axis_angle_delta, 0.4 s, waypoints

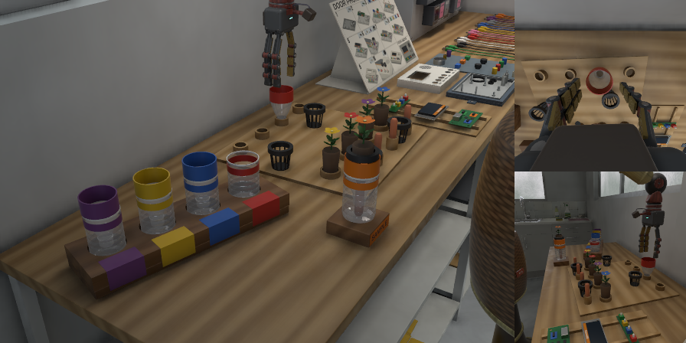R 809 51 148, 0 0 -100, 37 -93 0, 82. Base. Camera -304 927 614, 72 -51 -47, -59 -81 -3

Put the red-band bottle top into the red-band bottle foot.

position: -0.1 0.1 -4.2
base: 0.0 0.0 0.0
